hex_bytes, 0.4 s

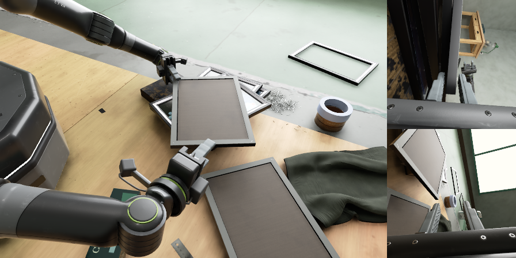R 23 410 340, 48 24 84, 25 -96 13, 40. L -61 537 790, 41 0 -91, 0 -100 0, 24. Camera 647, 0 70 71, 100 0 0

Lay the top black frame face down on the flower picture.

800800800800800800A347BC7FF7D97FC7F37F3BAA
